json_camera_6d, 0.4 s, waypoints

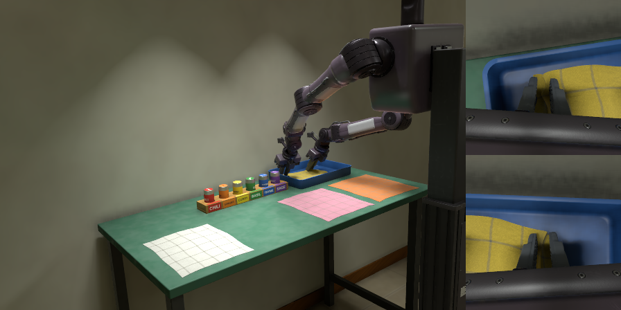R 381 65 2109, -30 76 58, 74 -21 64, 17. L 241 92 2031, -13 73 67, 93 -13 33, 17. Base. Camera 1412, -6 -97 -23
{"right": {"position": [0.381, 0.065, 2.109], "rotation": [-0.608, -0.618, 0.498, 0.736, -0.205, 0.645], "gripper": 0.017}, "left": {"position": [0.241, 0.092, 2.031], "rotation": [-0.331, -0.669, 0.666, 0.935, -0.134, 0.329], "gripper": 0.017}, "base": [0.000, 0.000, 0.000]}

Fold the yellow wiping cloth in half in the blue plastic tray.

{"right": {"position": [0.378, 0.069, 2.106], "rotation": [-0.612, -0.608, 0.506, 0.736, -0.204, 0.645], "gripper": 0.010}, "left": {"position": [0.246, 0.095, 2.032], "rotation": [-0.332, -0.664, 0.670, 0.935, -0.137, 0.327], "gripper": 0.010}, "base": [0.000, 0.000, 0.000]}
